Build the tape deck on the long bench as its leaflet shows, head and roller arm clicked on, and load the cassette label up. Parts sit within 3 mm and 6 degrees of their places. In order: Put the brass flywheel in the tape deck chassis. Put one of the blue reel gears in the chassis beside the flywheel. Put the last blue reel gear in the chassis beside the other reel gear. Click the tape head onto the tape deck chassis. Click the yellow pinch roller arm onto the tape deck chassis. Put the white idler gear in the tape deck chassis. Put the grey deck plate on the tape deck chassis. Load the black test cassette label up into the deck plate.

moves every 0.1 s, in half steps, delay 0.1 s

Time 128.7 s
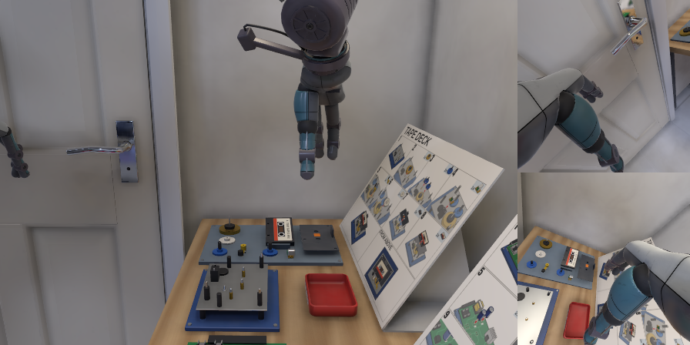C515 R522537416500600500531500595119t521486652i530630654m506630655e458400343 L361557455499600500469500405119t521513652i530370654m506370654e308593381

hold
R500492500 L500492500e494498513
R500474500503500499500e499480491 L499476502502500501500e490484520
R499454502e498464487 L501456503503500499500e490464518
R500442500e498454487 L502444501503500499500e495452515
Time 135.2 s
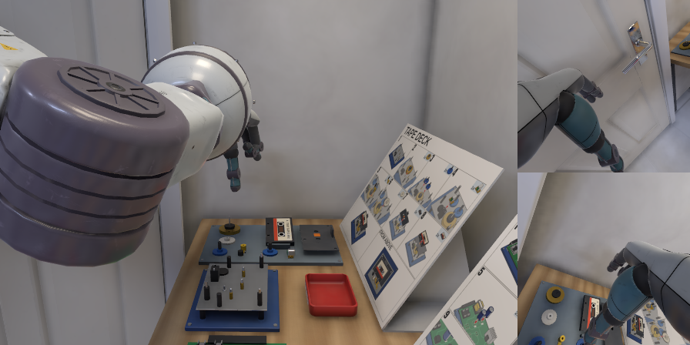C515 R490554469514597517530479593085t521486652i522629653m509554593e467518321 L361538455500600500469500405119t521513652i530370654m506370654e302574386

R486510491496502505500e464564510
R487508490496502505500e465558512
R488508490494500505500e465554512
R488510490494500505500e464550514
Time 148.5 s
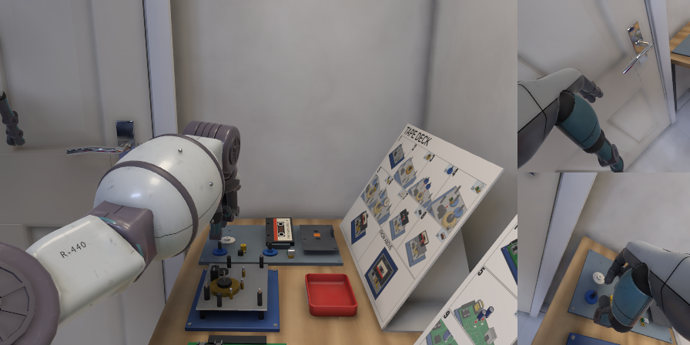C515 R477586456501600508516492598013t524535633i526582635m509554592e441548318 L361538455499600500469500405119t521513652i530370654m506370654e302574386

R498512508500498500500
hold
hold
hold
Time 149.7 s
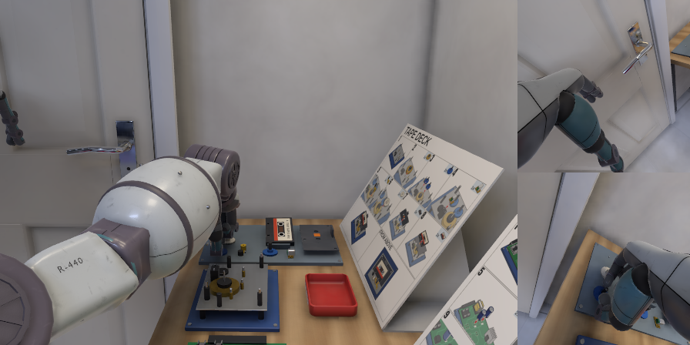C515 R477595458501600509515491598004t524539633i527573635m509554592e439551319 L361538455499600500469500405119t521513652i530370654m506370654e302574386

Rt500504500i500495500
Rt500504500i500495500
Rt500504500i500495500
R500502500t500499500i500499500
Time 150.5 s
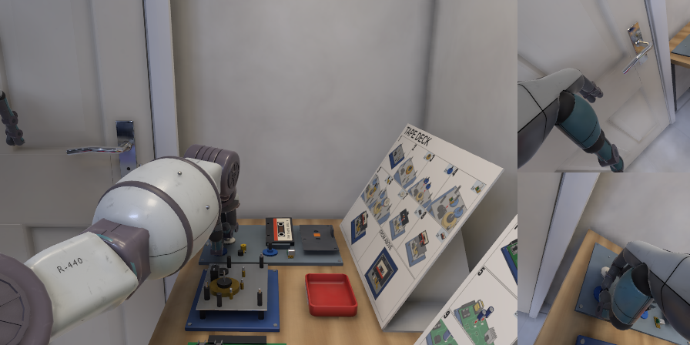C515 R477595458501600509515491598000t524544633i528567635m509554590e439551319 L361538455499600500469500405119t521513652i530370654m506370654e302574386

R500498500t501505498i501495498m500500496
R500484500m500500496
R501468498m500500496
R503450490m500500496e509490490
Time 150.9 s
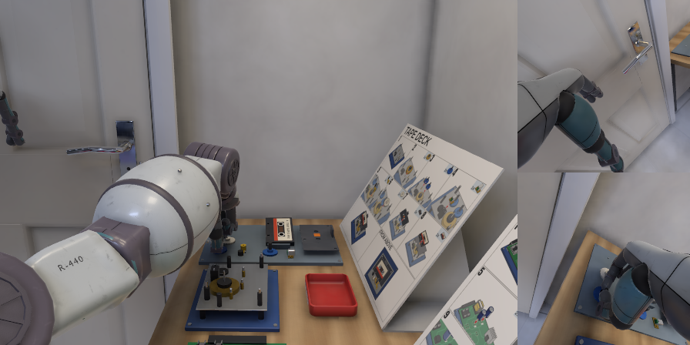C515 R477593458501600509515491598000t524544633i528567635m509554585e439551319 L361538455499600500469500405119t521513652i530370654m506370654e302574386

R509440478
R521440452m500500497
R531450426
R537470407m500501498
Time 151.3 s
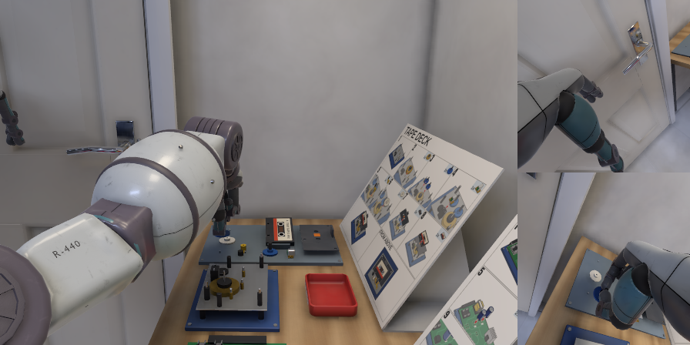C515 R480581450502600509515491598000t524544633i528567635m509554581e442547314 L361538455500600500469500405119t521513652i530370654m506370654e302574386

R537486401
R535496408
R532498424e481484448
R525504441
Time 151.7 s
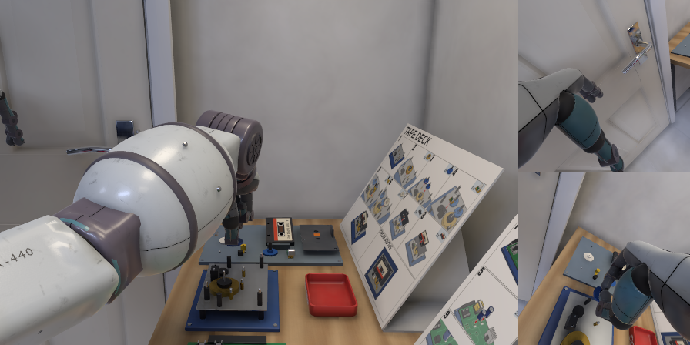C515 R487578430501600509515491598000t524544633i528567635m509555579e440540298 L361538454500600500469500405119t521513652i530370654m506370654e302574386

R518512455
R510524474
R505528489
R501522498
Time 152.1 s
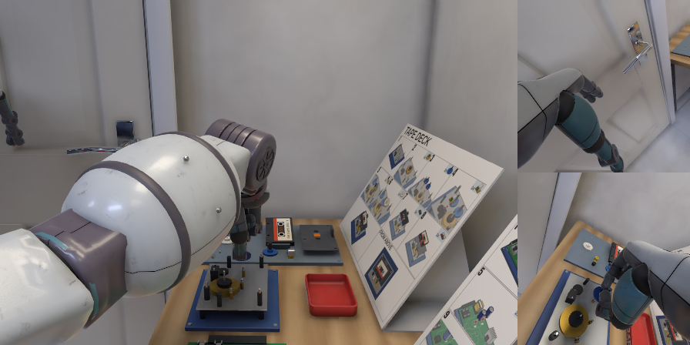C515 R491581422501600509515491598000t524544633i528567635m509555579e436539292 L361538455500600500469500405119t521513652i530370654m506370654e302574386

R500512500
hold
hold
hold
R499504502
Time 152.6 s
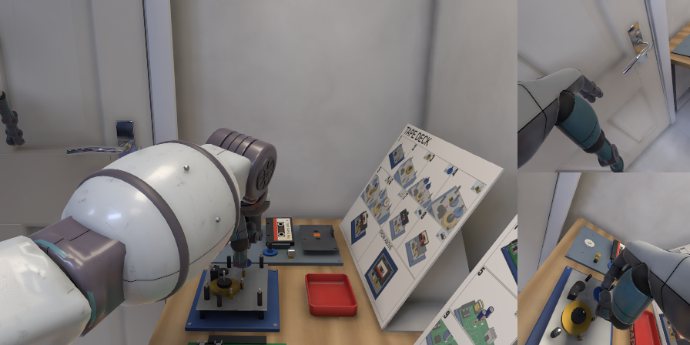C515 R491584422501600509515491598000t524544633i528567635m509555579e436539292 L361538455499600500469500405119t521513652i530370654m506370654e302574386

R501506503
R503508503
R503510503
R501516503
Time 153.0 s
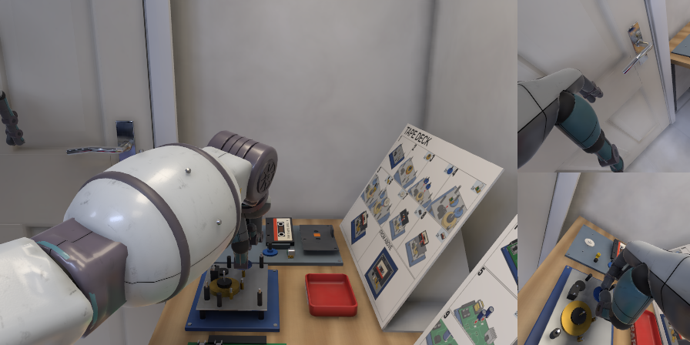C515 R491585423501600509515491598000t524544633i528567635m509555579e436540292 L361538455499600500469500405119t521513652i530370654m506370654e302574386

R500518500
hold
R498502499
R498502499
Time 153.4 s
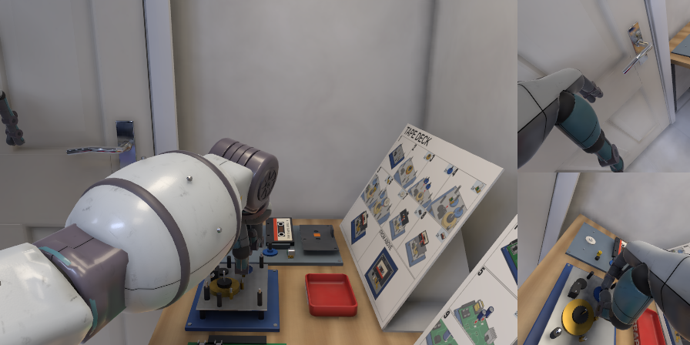C515 R491587423501600509515491598000t524544632i528567635m509555579e435540293 L361538455499600500469500405119t521513652i530370654m506370654e302574386

hold
Rt500504499i500496498m500501499
R500500500t500501500i500499500m500500499
Rt500499500i500501500m500499500
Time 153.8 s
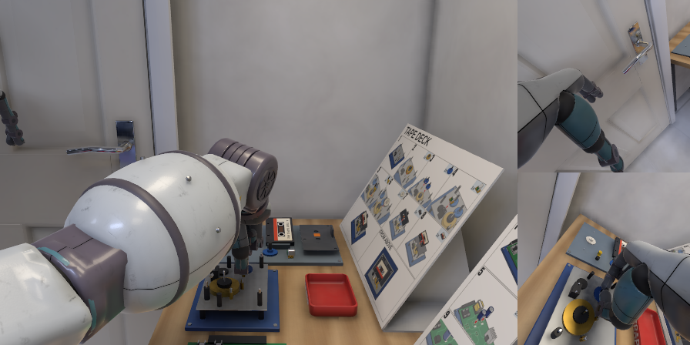C515 R491587423501600509515491598000t524544633i527567635m509556579e435540293 L361538455499600500469500405119t521513652i530370654m506370654e302574386

R500500500m500499501
Rt500499500
Rt500499500i500501500
Rt501497500i500503500
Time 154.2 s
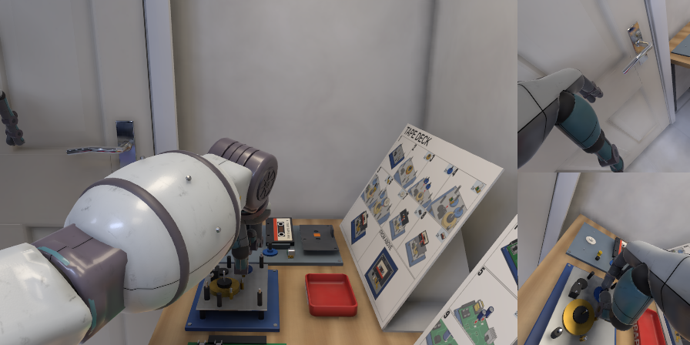C515 R491587423501600509515491598000t524543633i528568635m509555580e435540293 L361538455499600500469500405119t521513652i530370654m506370654e302574386

Rt501492500i499510500m500500504
Rt500489502i498513500m500500507
R500496500t499493501m500500507
R500490500t500498500m500500508
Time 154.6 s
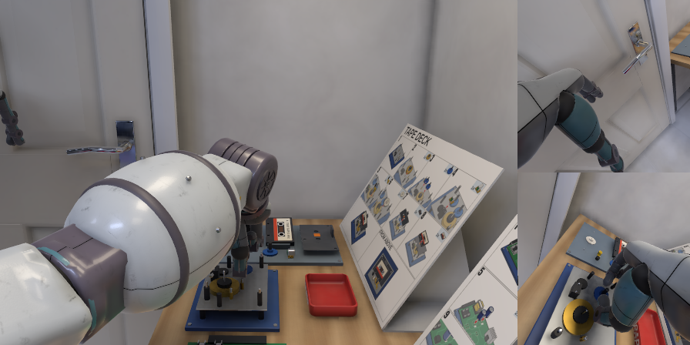C515 R491587423501600509515491598015t524533634i526581635m509554586e435540293 L361538455499600500469500405119t521513652i530370654m506370654e302574386

R501470503t500501499m500500506
R503454505m500500505
R506460514500508500500t500501500
R507478523500518500500
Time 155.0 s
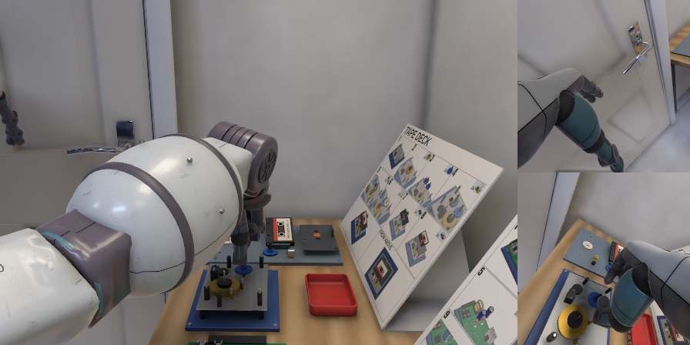C515 R492580423501600509516491598014t524534633i526582636m509554592e437539293 L361538455499600500469500405119t521513652i530370654m506370654e302574386

R509496530500528500500
R514502536500534500500
R515504540500536500500
R514502542499536497500
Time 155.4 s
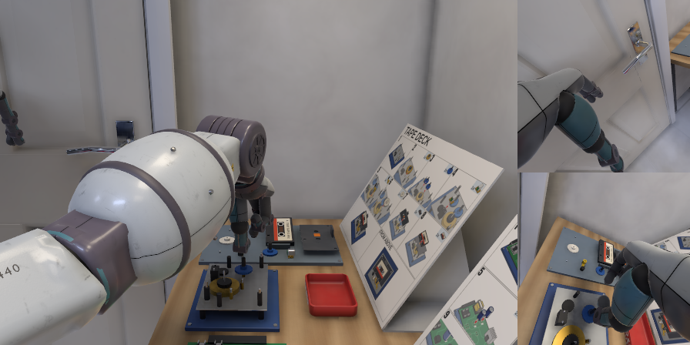C515 R494579430502600508537492593014t524534633i526582636m509554593e436543298 L361538455499600500469500405119t521513652i530370654m506370654e302574386

R514504542499538497500
R514504542501538498500
R514504542501536498500
R512504542499536497500
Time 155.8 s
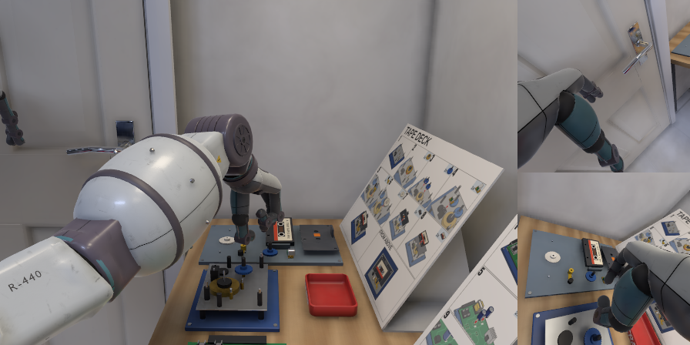C515 R498580439504600507561492579014t524534633i526582636m509554593e433552311 L361538455499600500469500405119t521513652i530370654m506370654e302574386

R512504537499538497500
R511506533499536497500
R509506530499536497500
R509510530499534497500
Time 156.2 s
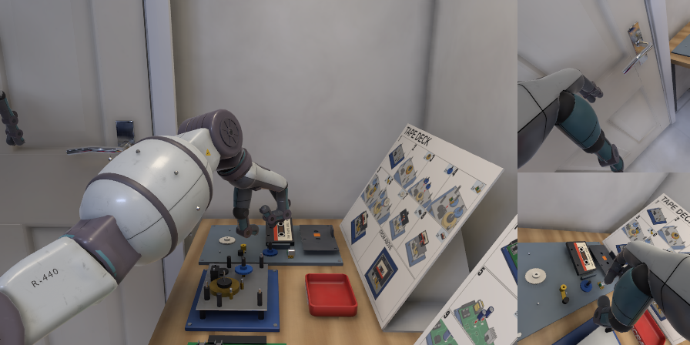C515 R500580447506600506580492560014t524534633i526582636m509554593e429559325 L361538455499600500469500405119t521513652i530370654m506370654e302574386

R512522537499526497500
R512534542499518497500
R511532533499514497500
R505526518501510498500
